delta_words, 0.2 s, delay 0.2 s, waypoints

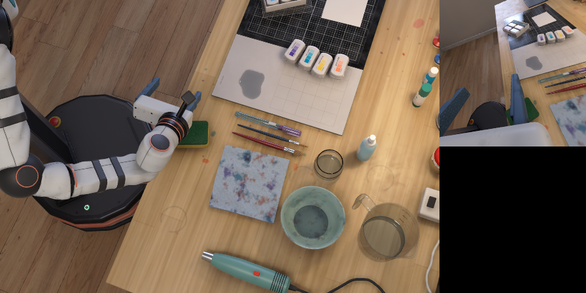R -150 1170 538, 32 50 81, 93 0 -37, 96. Camera 1351, -7 94 33, 100 8 0

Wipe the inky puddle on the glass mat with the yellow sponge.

R left 14 down 28 near 28 tipnear 6 cw 25 tipleft 8
